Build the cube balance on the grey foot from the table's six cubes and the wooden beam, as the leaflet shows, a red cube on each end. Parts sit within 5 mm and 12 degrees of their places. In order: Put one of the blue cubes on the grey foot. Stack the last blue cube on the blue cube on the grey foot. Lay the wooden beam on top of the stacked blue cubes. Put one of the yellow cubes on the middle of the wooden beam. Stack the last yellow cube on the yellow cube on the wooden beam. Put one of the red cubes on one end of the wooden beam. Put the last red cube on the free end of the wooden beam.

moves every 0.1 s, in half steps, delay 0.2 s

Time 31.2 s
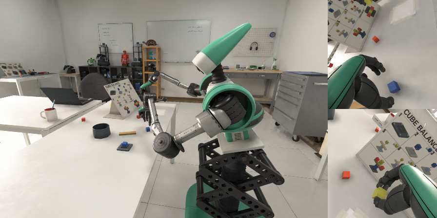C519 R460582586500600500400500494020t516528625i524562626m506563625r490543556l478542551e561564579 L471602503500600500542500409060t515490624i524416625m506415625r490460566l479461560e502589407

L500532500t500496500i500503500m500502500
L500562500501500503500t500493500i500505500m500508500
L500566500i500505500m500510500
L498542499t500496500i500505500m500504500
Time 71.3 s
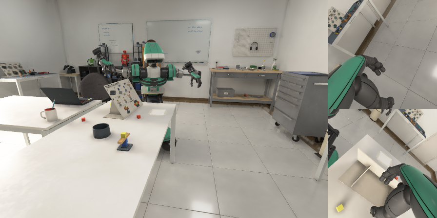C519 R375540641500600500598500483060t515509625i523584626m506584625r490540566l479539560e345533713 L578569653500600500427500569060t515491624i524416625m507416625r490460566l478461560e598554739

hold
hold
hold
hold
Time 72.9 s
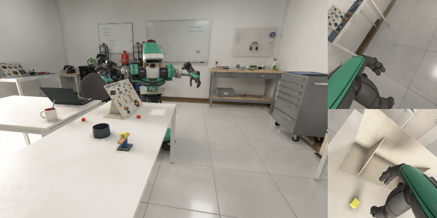C519 R372580646500600500588500452060t515509625i523584626m506584625r490540566l479539560e346524738 L577569654500600500426500568060t515491624i524416625m507416625r490460566l478461560e596554740

R495580513497520501500
R497558510499516502500
R499530506
R501510503500502500500
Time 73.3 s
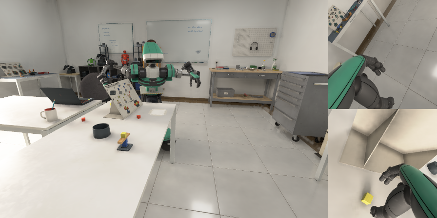C519 R370599649500600500579500439060t515509625i523584626m506584625r490540566l479539560e347524741 L577569654500600500427500568060t515491624i524416625m507416625r490460566l478461560e596554740

hold
hold
R499530497500502500500t500502500i500499500m500497500e496500486
R499560497t500508500i500494500m500495500e490506476
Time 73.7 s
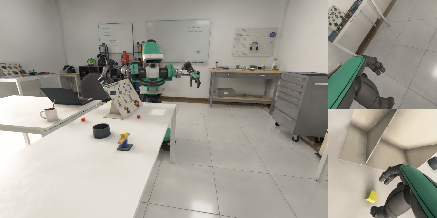C519 R370603650500600500577500436060t515509625i523584626m506584625r490540566l479539560e347524741 L577569654500600500426500568060t515491624i524416625m507416625r490460566l478461560e596554740

R499562497t500510500i500490500m500495500
R498540499t500504500i500496500m500495500
R500520500t500504500i500496500m500495500
R502506501t500502499i500497499m500499499
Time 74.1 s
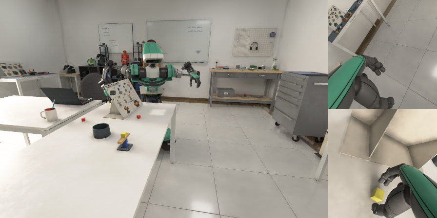C519 R370613650500600500576500435046t515517625i523577626m506579625r490540566l479539560e346525737 L577569654500600500427500568060t515491624i524416625m507416625r490460566l478461560e596554740

Rt500507499i500494499m500498499r500500498l500501498
Rt500499500i500499500m500499500r500500501l501500500
Rt500503500i500498500m500497500r499500500l501500500 L499500497
Ri500496500m500497500r500500501l500500501 L492510477500502500500
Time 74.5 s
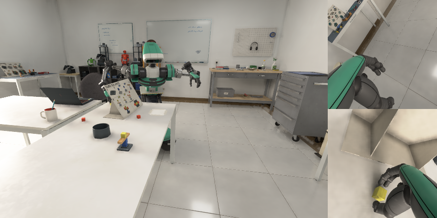C519 R370615650500600500576500435038t515521624i523573625m506576625r490540565l478539559e345526736 L577569654500600500426500568060t515491624i524416625m507416625r490460566l478461560e596554740

Rt500504500i500495500m500496500 L485520453
Rt500503500i500495500m500496500 L474530428500504500500
Rt500503500i500495500m500496500 L468536413500506500500
Rt500503500i500495500m500496500 L466540410498506499500
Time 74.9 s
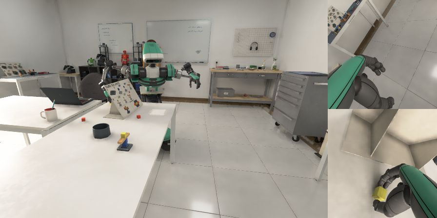C519 R370615650500600500576500435032t515523624i523569625m506571625r490540566l479539559e345526736 L575571648500600500427500568060t515491624i524416625m507416625r490460566l478461560e594560734

Rt500503500i500495500m500496500 L466540410498506499500
Rt500503500i500495500m500496500 L469540409
Rt500504500i500495500m500496500 L469540409498504499500
Rt500499500i500500499m500496500 L469540409497506501500
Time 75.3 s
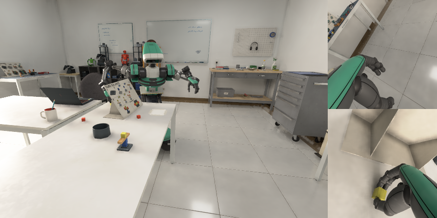C519 R370615650500600500576500435024t515526624i524563626m506566625r490540566l479539560e345526736 L568579629500600501430499571060t515491624i524416625m507416625r490460566l478461560e588570716

Ri500501499m500496500 L469540409497506501500
Rt500504499i500497499m500501500 L469540409497504501500
R500498500t501510498i499494499m500500499r500500499l500500499 L469540409498504499500
R500488500t501513498i499493499m500498499r500500497l501500497 L469540409498504499500
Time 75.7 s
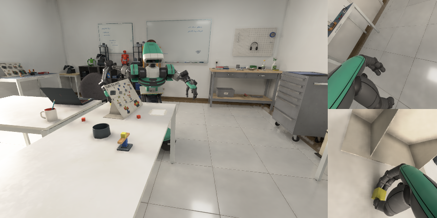C519 R370614650500600500576500435023t515525624i524562625m506562625r490540566l479539560e345526736 L562588611500600501433499574060t515491624i524416625m507416625r490460566l478461560e579574702

R500472500t501513497i499492498m500495498 L470542407497504501500e448494446
R499456502r500500497l501501497 L471542408497504501500
R499450502r500500497 L471540413496506500500
R499466502t502511497r500500497l500500498 L474532428
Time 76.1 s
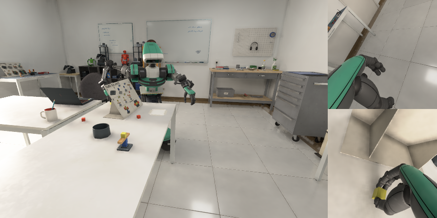C519 R370611650500600500576500435020t515528624i524561626m506564625r490540563l479539557e346525737 L555596592500600501435499576060t515491624i524416625m507416625r490460566l478461560e567574689

R502486501r500500497l500500498 L482524446497502501500
L493512471
Rr500501497l500501498 L499506490
hold
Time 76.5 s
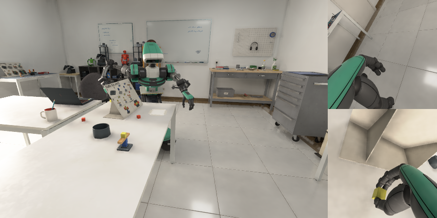C519 R370605650500600500576500435020t515528624i524561626m506563625r491540560l479540554e347524740 L550602579500600501437499578060t515491624i524416625m507416625r490460566l478461560e556571680

hold
Rr499501499l500501498
hold
B499505496
Rr500501499 B496513487
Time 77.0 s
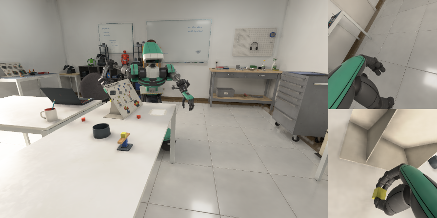C519 R370605650500600500576500435020t515528624i524561626m506563625r490541557l478541551e347524740 L550602578500600500437500578060t515491624i524416625m507416625r490460566l478461560e555571679

L503500502500502500500 B493523477
B490532469
B488541461
B487548453
